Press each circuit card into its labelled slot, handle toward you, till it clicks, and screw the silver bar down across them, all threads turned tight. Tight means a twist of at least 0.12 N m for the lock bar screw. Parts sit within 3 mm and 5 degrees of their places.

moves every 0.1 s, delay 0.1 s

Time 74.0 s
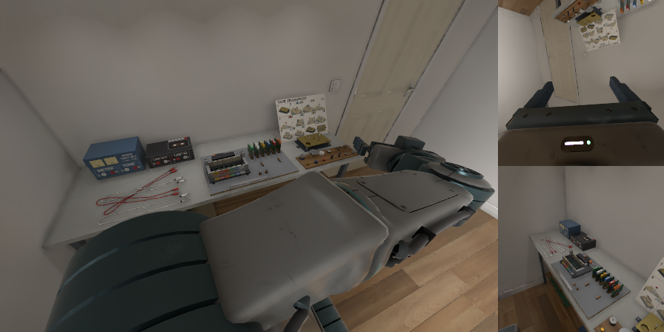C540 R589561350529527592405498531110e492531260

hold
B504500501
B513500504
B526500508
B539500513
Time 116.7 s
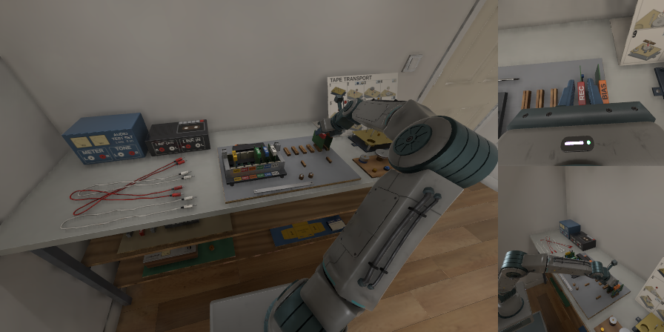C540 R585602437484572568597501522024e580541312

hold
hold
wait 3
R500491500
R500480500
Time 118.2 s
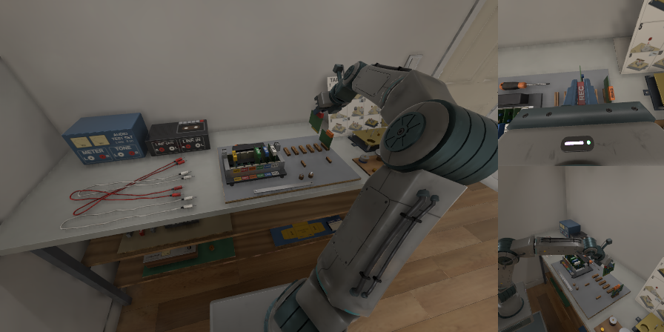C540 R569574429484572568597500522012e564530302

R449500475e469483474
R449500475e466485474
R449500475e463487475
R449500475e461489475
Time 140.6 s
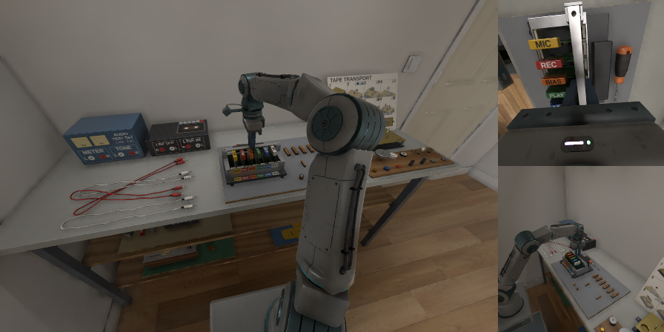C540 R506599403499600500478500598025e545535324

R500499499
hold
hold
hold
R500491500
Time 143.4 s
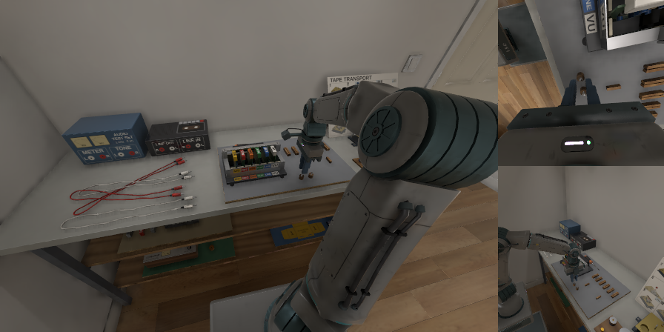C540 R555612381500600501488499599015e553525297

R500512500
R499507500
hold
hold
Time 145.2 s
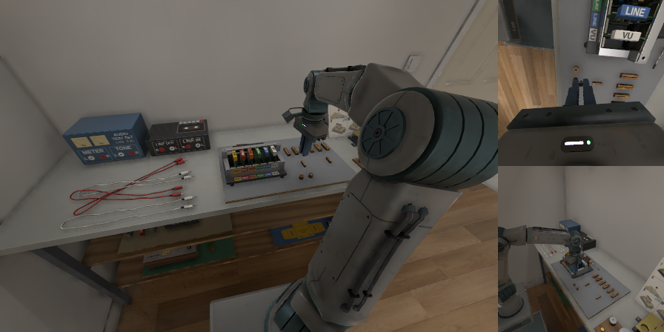C540 R550590387500600501455499589008e553525299

R464497546500481500500
R463500546500481500500
R468503539501481500500
R475507532501482500500
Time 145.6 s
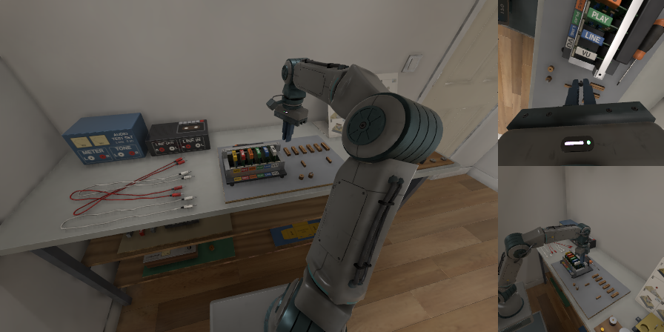C540 R538589403500600500436500577008e557532314

R486512518501486501500
R494514507500490501500
R500511501500495500500
hold
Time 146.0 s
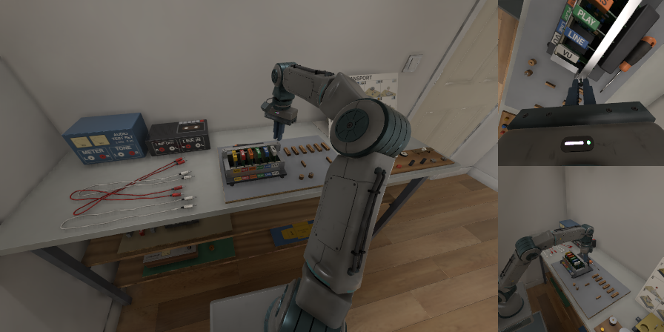C540 R533594409499600500423499563008e557538324

hold
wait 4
R500501500
R499503500500499500500
R499505499
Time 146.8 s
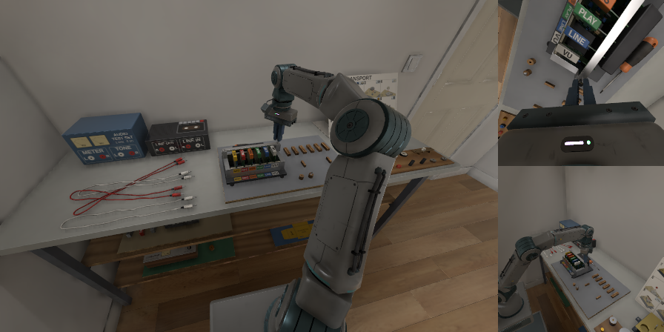C540 R533594409499600501423499563008e557538324

R500506499
R500506500
R500508500
R500500500
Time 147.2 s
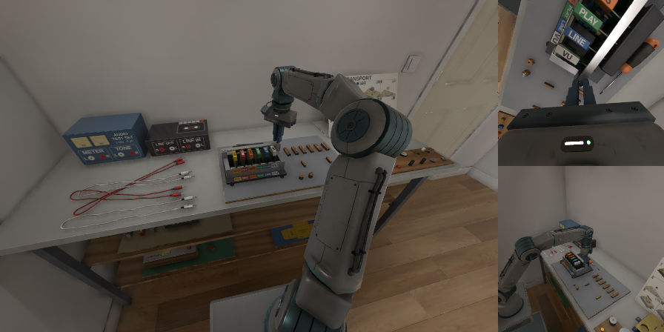C540 R532596409499600501422499563008e557538324

hold
hold
hold
hold
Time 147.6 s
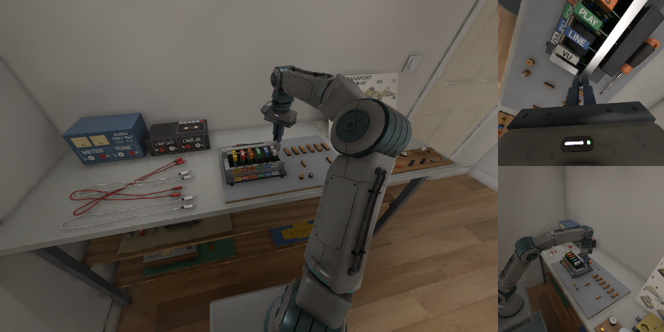C540 R533595409499600500422499563008e557538324

hold
R502499501500500501500
R502498501
R502498501
hold
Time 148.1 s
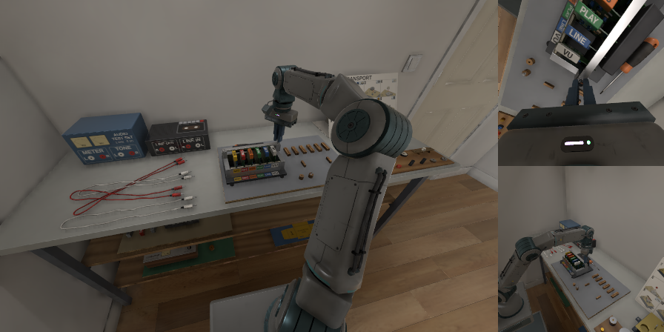C540 R533595409498600500422498563008e558538324

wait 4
R499500500
hold
hold
hold
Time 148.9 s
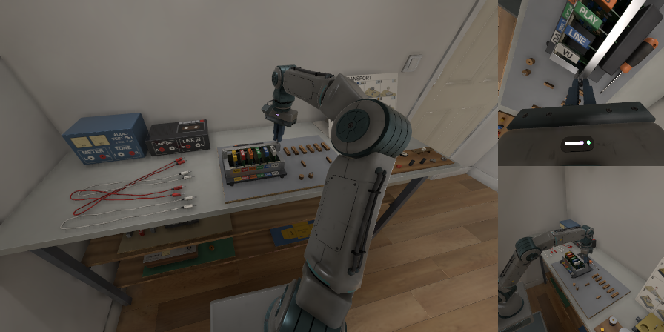C540 R533595409499600500422499563008e558538324

hold
R500502500
R500504500
R500505500500501500500
R500505500
R500505500
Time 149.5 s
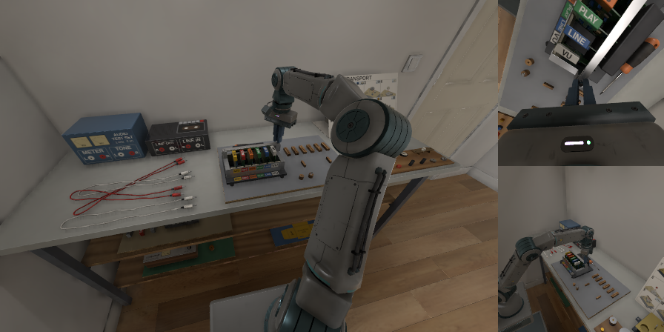C540 R533596409499600500423499563008e558538324

R500504500
R500503500
hold
hold
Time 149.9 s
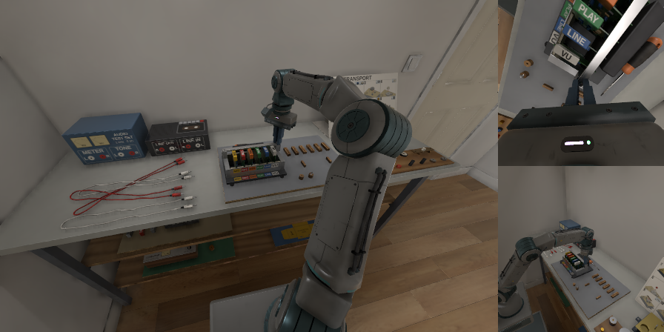C540 R533598409499600500423499564008e558538324

R500501500500522500500
R500501500500545500500
R500501501500558500500
R501500501500559500500
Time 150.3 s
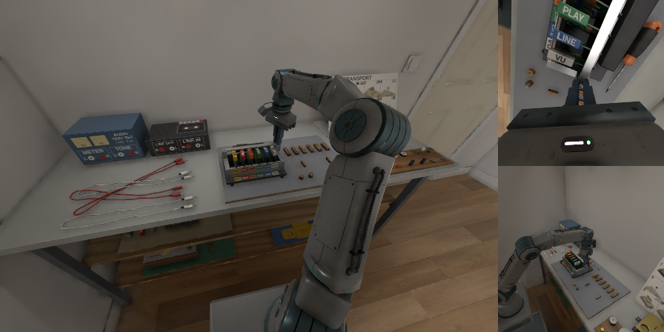C540 R533598409499600501444499583008e556537324

R501500501500559500500
R501500501500560500500
R501500501500560500500
R501500501500559500500
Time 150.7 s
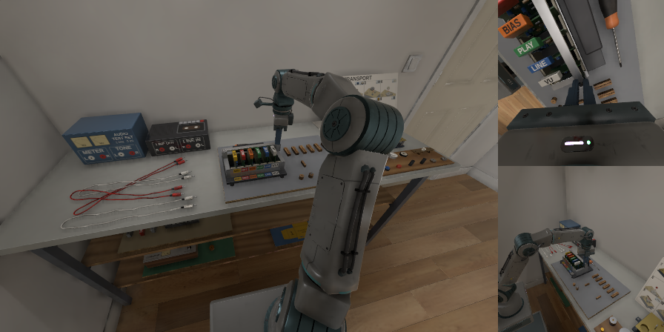C540 R533598409499600501532500595008e549535322

R501500501500559500500
R501500501500559500500e492498499
R501499501500559500500
R501499501500559500500
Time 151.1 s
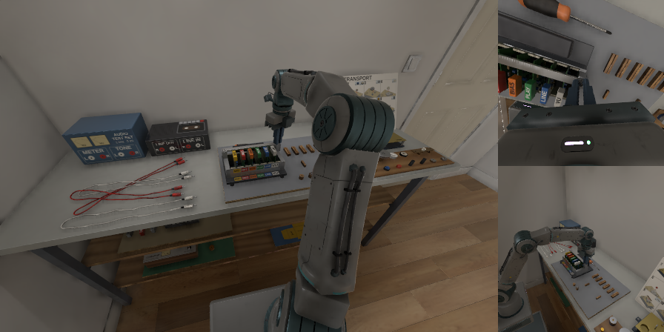C540 R533598409499600501586501551008e546534322

R501499501500560500500
R501499501500560500500
R501499501500559500500
R501499500500559500500
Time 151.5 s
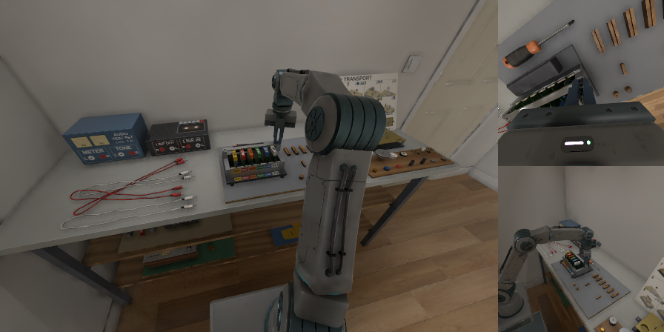C540 R533598409499600500596501471008e542533321

R502499500500559500500
R502499500500560500500
R502499500499560500500
R502499500499560500500e495500501
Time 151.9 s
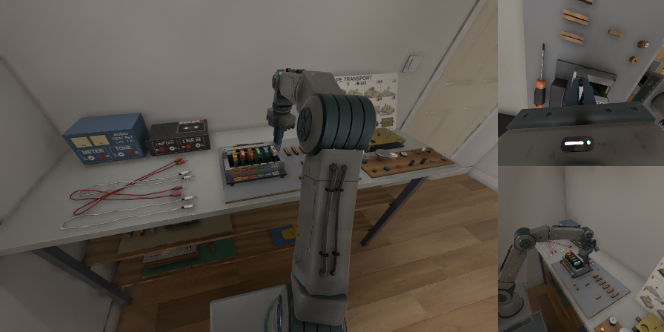C540 R533598409499600500535501406008e538533321

R502499500499559500500
R502498500500559499500
R502498500500559499500
R502498500500559500500
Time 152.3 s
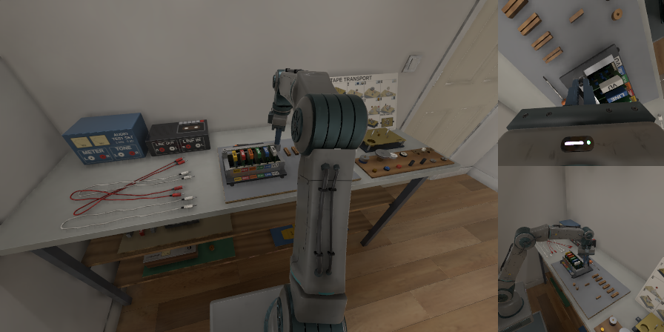C540 R533598409499600500465499406008e536533321

R502498500500560500500
R502498500500552500510
R502498500500514500507
R501498500500471500500
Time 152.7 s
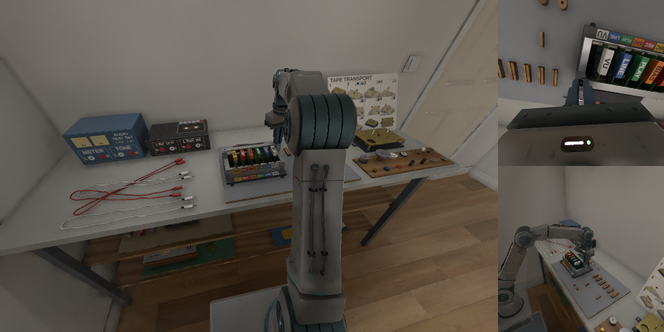C540 R533598409499600500409499458010e532533321

R500500500500445499500
R500501500500440499500
R500500500500440500500e511501500
R500500500500439500500
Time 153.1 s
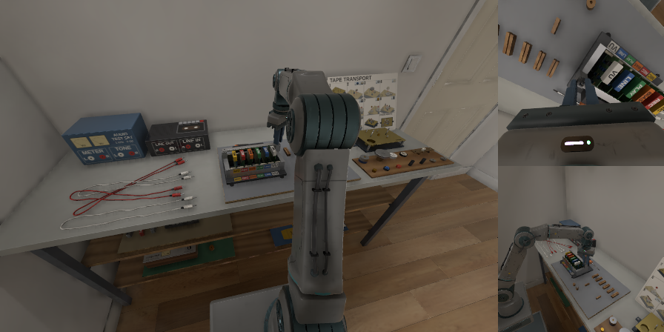C540 R533598409499600500454500411015e535533321

R500500500500439500500
R499500500500440500500
R500500500500440500500
R500500500500440500500
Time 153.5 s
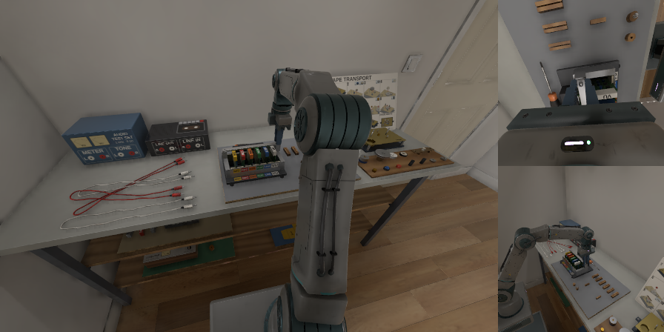C540 R533598409499600500535500406015e539533321

R500500500501439500500
R499501500500439500500
R500500500500440500500e512501501
R500500500500440500500
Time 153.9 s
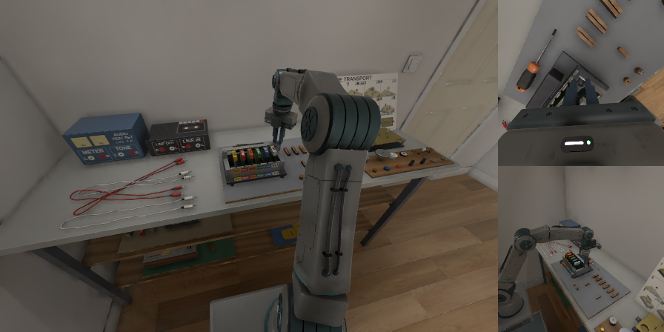C540 R533598409499600500593501463015e542534322

R501500500501440500500
R500500500500440500500
R500500500500440499500
R500500500500440500500
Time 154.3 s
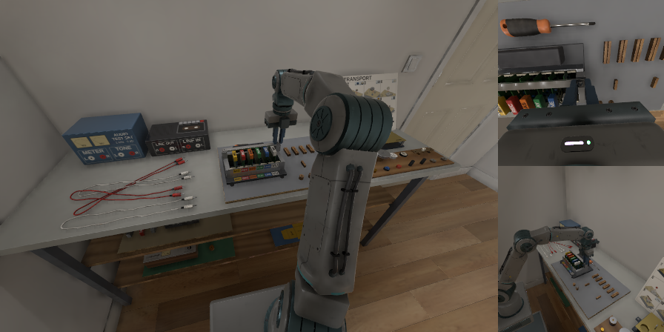C540 R533598410499600501590501544015e546534322

R499500500500439500500
R500500500500439500500e514505503
R500501500500440500500
R500500500500440500500
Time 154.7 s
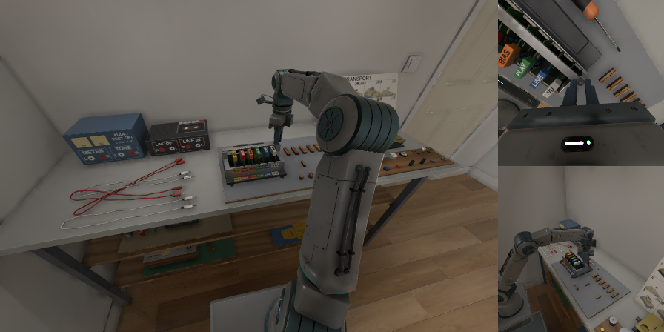C540 R533598410499600501537500593015e550535322

R499500500500440500500
R499500500500440500500
R501501500500440500500
R501500500500447500485
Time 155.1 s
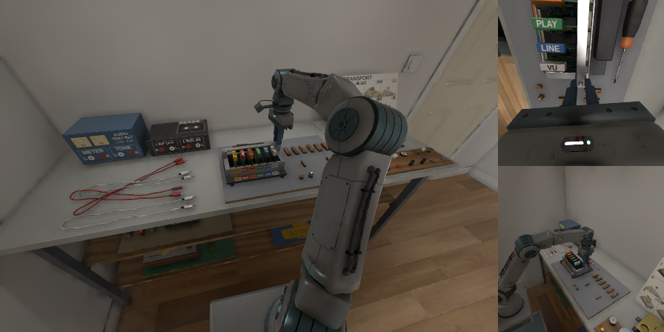C540 R533598410499600500447499585015e556538324

R500500500501486500500
R499500500501529500500e496497498
R500500500500555500500
R500500500500560501500
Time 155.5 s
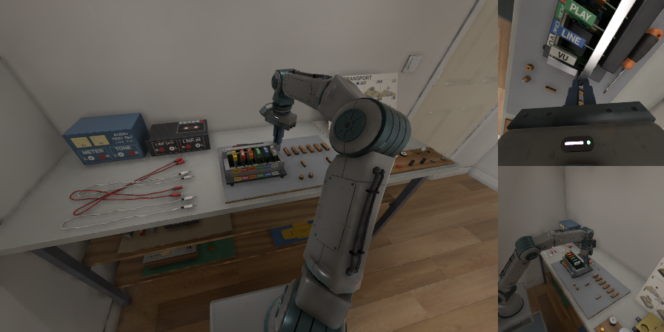C540 R533598410499600501444499583008e555537324

R500500500500561500500
R500500500500561500500
R500500501500560500500
R500500501500560500500
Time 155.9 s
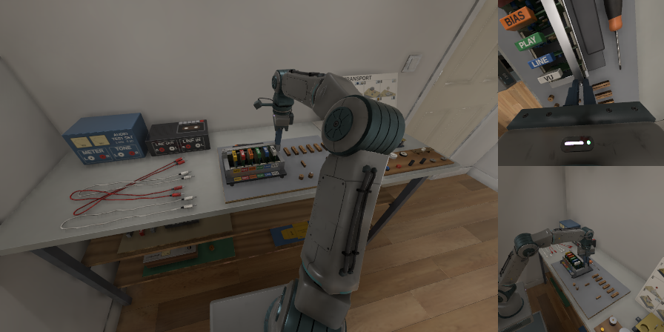C540 R533598409499600501514499599008e551535322

R500499501500560500500
R500499501500561500500
R500499501500561500500
R501499501500561500500
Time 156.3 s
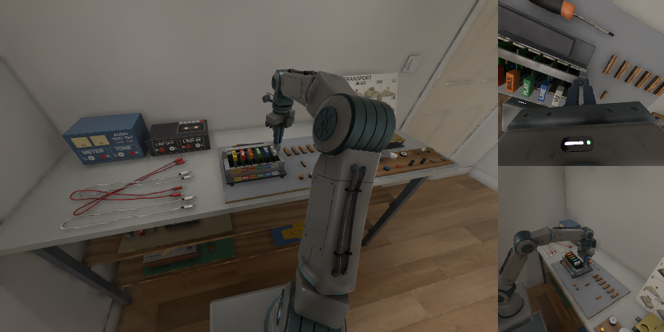C540 R533598409499600500588501547008e545534322

R501499502501560500500e493499499
R501499502501560500500
R501499502501561500500
R501499502500561500500
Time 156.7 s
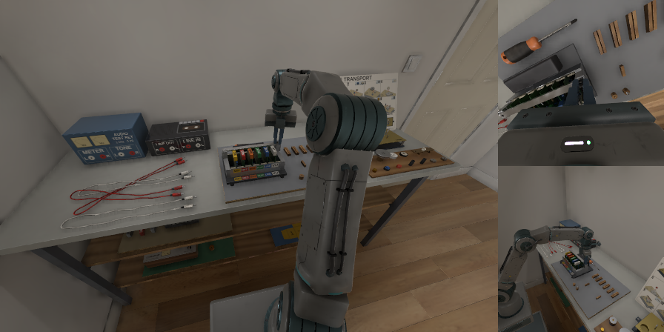C540 R533598409499600500594501467008e542533321

R502499501500561500500
R502499501500560500500
R502499501500561499500
R502499501500561499500
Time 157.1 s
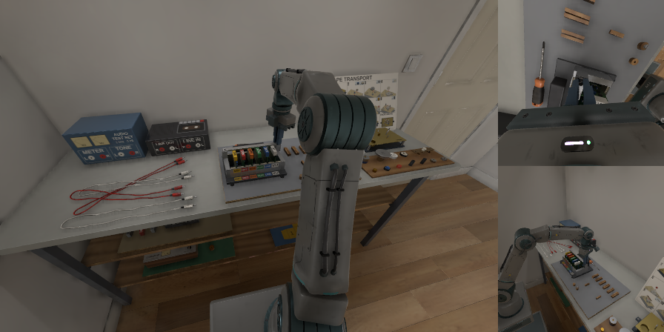C540 R533598409499600500548500412008e539533321

R502498501500561500500
R502498500500560500500
R502498500500560500500
R502498500500561500500e495500500
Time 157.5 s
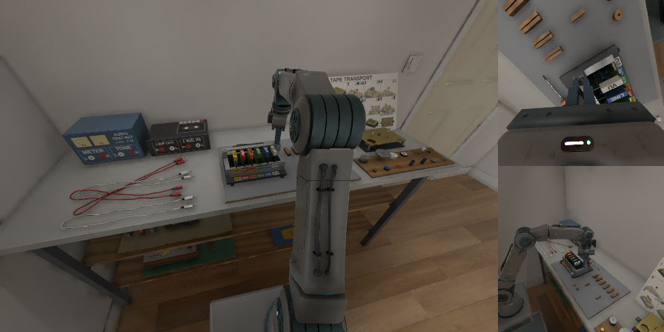C540 R532598409499600500467500406008e535533321

R502498500499561500500
R502498499499557500500
R502498499500537500500
R502498499500516500500
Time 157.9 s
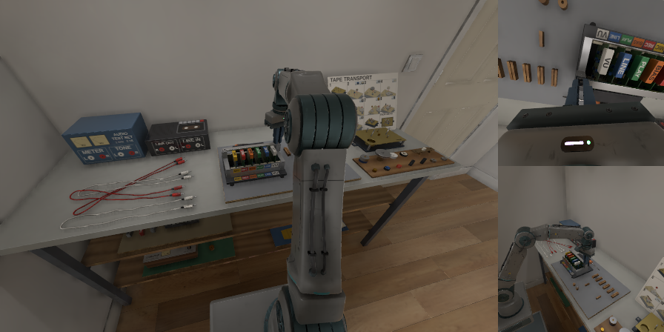C540 R532598409498600500406498467008e532533321

hold
hold
R500500500500500500500
hold
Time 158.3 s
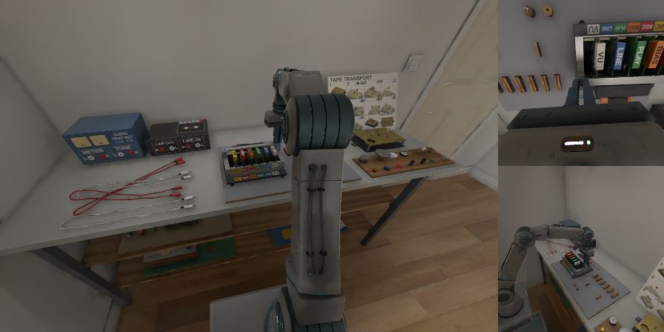C540 R532598410498600500404498473008e532533321

hold
hold
R501499499500476499510
R502498499500453499507
R502498499500440500500
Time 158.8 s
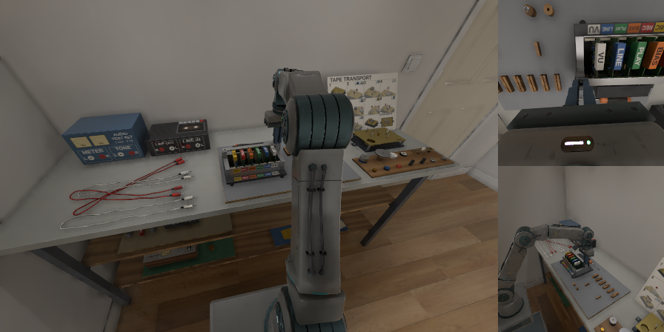C540 R532598409499600500411499455018e533533321

R501500500500440500500
R500501500500440500500
R500500500501440500500
R500500500500439500500
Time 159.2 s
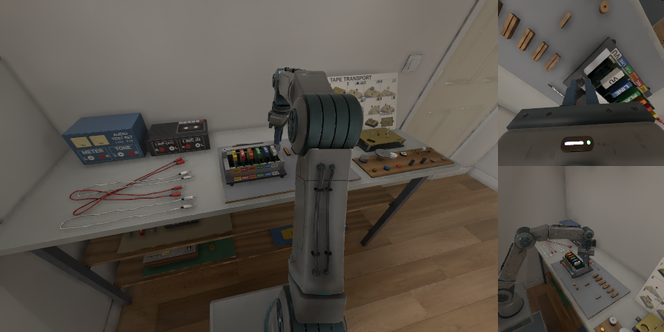C540 R533598409499600500473500404015e536533321

R500500500500439500500
R500500500500440500500
R500500500501440500500e511500500
R500500500501440500500
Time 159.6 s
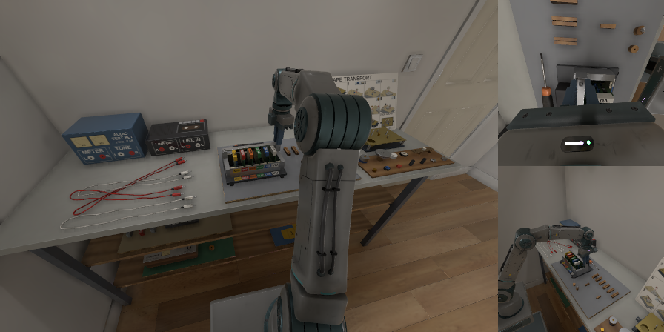C540 R533598409499600500553501415015e539533321

R500500500500440499500
R500500500500440499500
R500500500500439500500
R500500500500439500500
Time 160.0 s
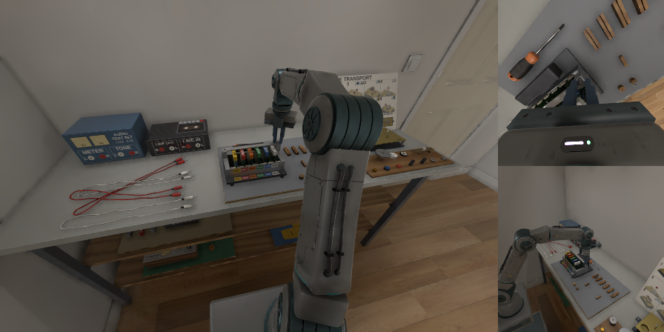C540 R533598409500600501596500473015e542533321

R500500500500440500500
R499500500500440500500e513503502
R500500500500440500500
R501500500500440500500
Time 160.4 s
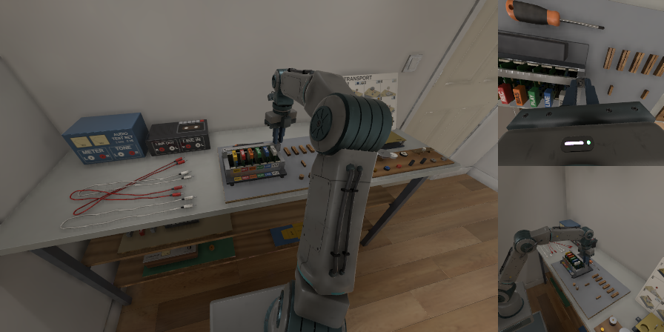C540 R533598410499600501579500562015e548534322

R500500500500440499500
R500500500500439500500
R499501500500439500500
R500501500500440500500
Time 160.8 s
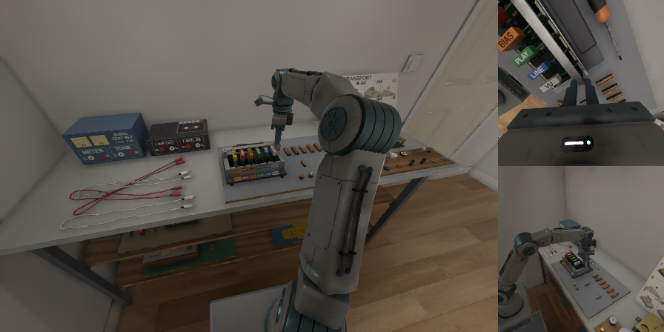C540 R533597410499600500507500600015e552536323

R500500500500440500500e514505503
R500500500500440500500
R500500500500447500485
R499500500500486500500
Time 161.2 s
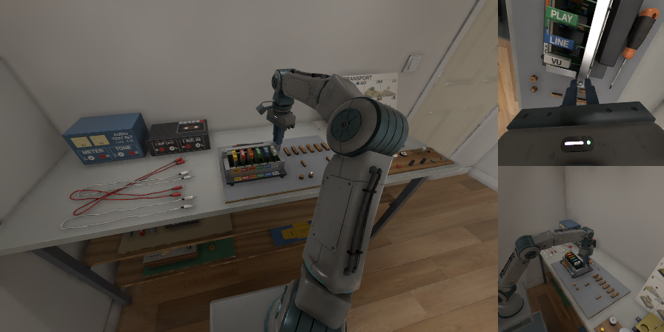C540 R533598409499600500431499573015e556538324

R500500500500529500500
R500500500500555500500
R500500500500560500500
R500500500500561500500
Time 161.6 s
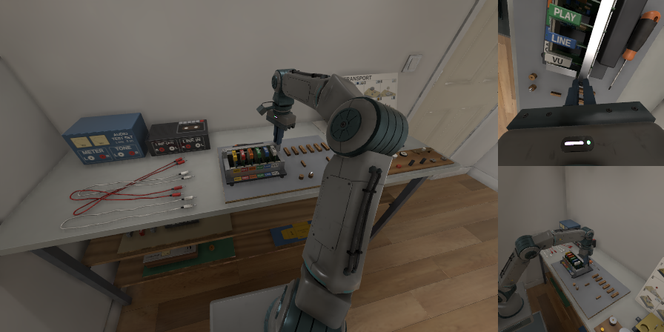C540 R533598410499600500463499593008e553536323

R500500500500560500500
R500499501500560500500e491497498
R500499501500560500500
R500499501500561500500
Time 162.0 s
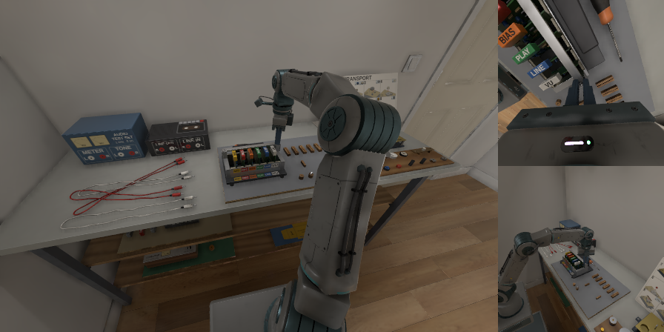C540 R533598409499600501534500594008e549535322

R500499501500561500500
R500499501500561500500
R501499501500560500500
R501499501500560500500
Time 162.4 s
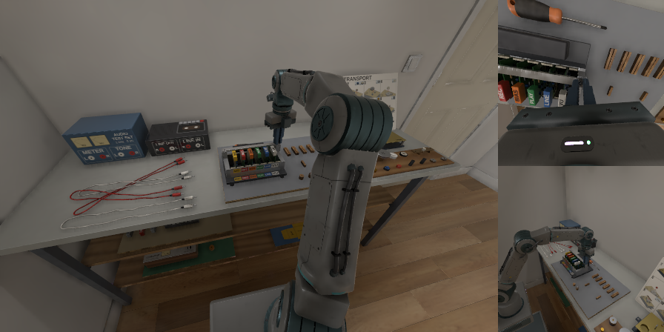C540 R533598409499600500596501528008e544534322

R501499501500561500500
R501499501500561500500
R501499501500561500500
R502499501500560499500e494500500
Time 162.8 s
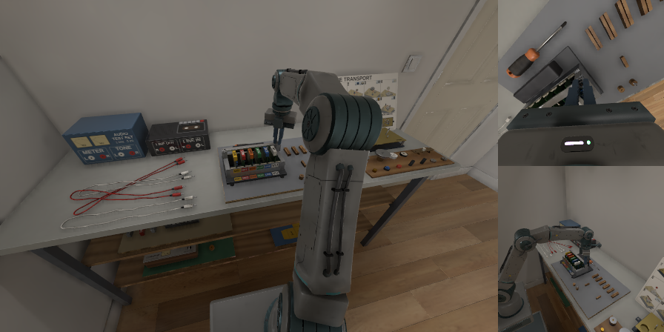C540 R533598409499600500585501448008e540533321

R502499501500560500500
R502498501500561500500
R502498501500561500500
R502498500500561499500
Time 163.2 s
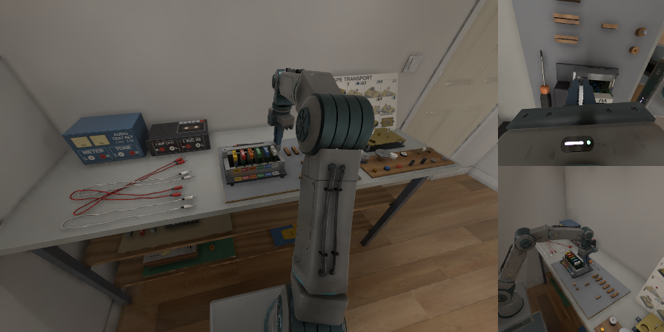C540 R533598409499600500529500404008e538533321

R502498500500560499500
R502498500500561500500
R502498500500561500500
R502498500499561500500
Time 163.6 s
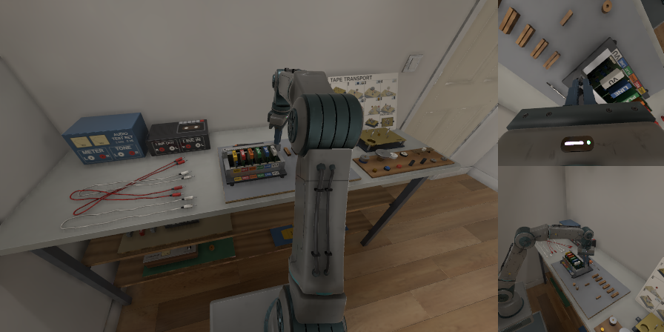C540 R532598409499600500448499414008e534533321

R502498499499553500510
R502498499500514500507
R501499499500471500500
R500501500500445499500e511501501
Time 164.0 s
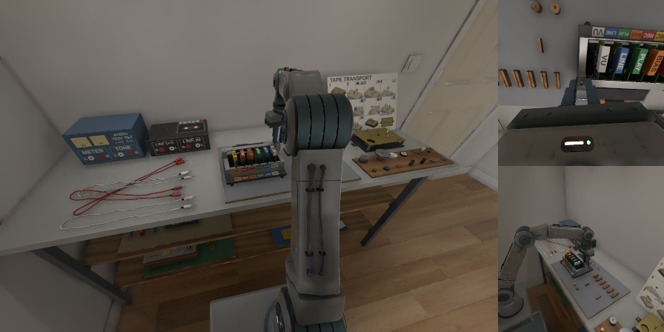C540 R533598409498600500411499454015e532533321

R500501501500440499500
R500500500501439500500
R500500500500439500500
R500500500500440500500
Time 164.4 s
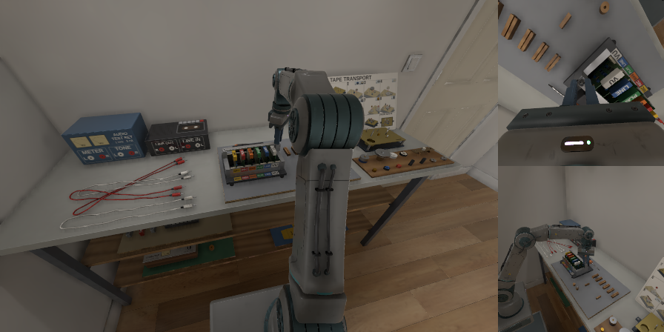C540 R533598410499600500463500407015e535533321

R500500500500440500500
R500500500500440500500
R500500500500439500500
R500500500500440500500
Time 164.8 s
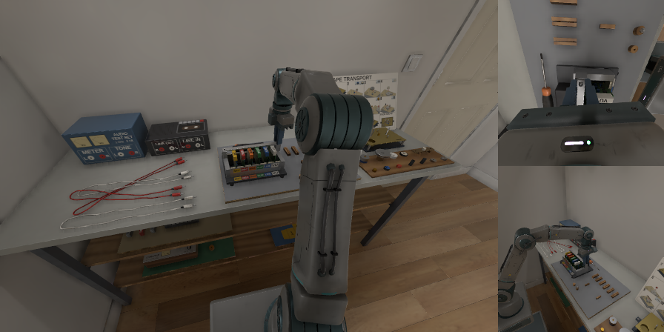C540 R533598409499600500554500416015e539533321

R501500500500440500500
R500500500501440500500
R500500500501439500500e512501500
R500500500500439500500
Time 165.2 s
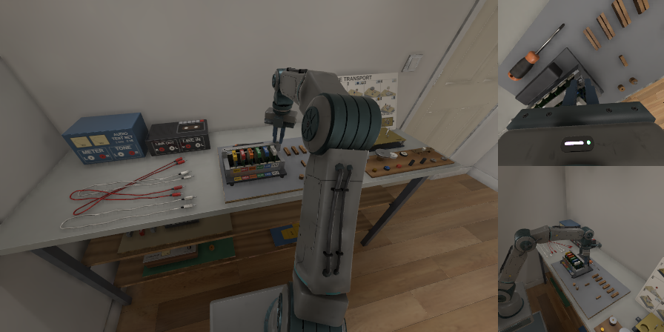C540 R533598410499600501596501473015e542533321

R500500500500440499500
R499501500500440499500
R499500499500440500500
R501500500500440500500
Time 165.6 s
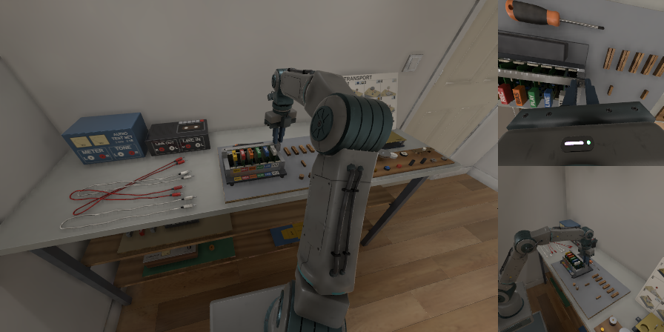C540 R533597410499600501585500553015e546534322

R500500501500440500500
R499500500500439500500e514504503
R500500500500439500500
R501501500500440500500
